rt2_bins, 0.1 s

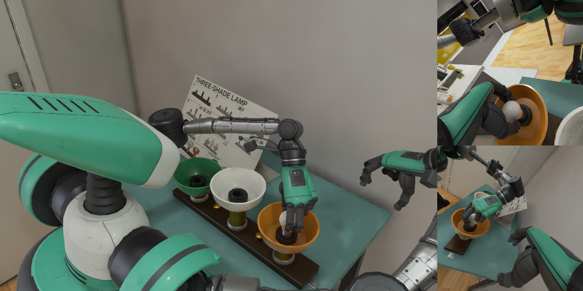R 540 -332 274, 2 14 -99, 18 97 14, 70, tips 15 5 124, 23 90 125, 6 89 125, -10 40 66, -21 39 60. L 418 -177 167, 0 1 -100, 61 79 1, 42, tips 13 -18 124, 24 -74 125, 6 -75 126, -10 -43 56, -22 -41 51. Base. Camera -137 -504 823, 57 59 -57, 71 -71 -1

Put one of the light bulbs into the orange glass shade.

0 128 128 128 128 128 128 70 128 128 128 128 128 128 128 128 128 128 128 128 128 128 128 128 128 128 127 128 169 103 128 131 128 128 123 128 128 124 127 128 130 130 128 130 130 128 128 128
